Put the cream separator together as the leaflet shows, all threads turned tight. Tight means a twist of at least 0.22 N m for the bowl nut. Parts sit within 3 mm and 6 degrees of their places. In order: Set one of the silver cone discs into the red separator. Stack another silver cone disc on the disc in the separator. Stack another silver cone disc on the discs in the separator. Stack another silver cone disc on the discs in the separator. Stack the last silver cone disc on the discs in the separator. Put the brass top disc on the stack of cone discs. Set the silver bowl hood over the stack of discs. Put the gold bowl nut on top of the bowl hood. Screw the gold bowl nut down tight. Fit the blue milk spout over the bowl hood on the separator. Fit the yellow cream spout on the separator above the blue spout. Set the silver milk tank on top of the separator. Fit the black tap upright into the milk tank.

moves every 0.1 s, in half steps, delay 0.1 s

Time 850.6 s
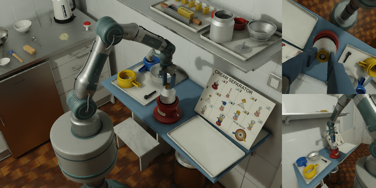C542 R521806607499600499430500572035e454690566

R514496504502614499500
R513496499502614499500
R514496496501612497500
R512496493501612497500
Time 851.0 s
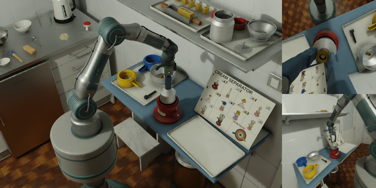C542 R525806608499600500510500600035e456691567

R512496488500612500500
R508498486500612500500
R504496484499612498500
R502498483500612500500
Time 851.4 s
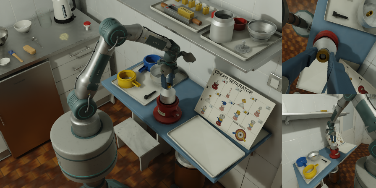C542 R528807606500600501582500558035e458692566

R499498482498612501500
R494496482498612501500
R493496483498610501500
R489496485498598501500
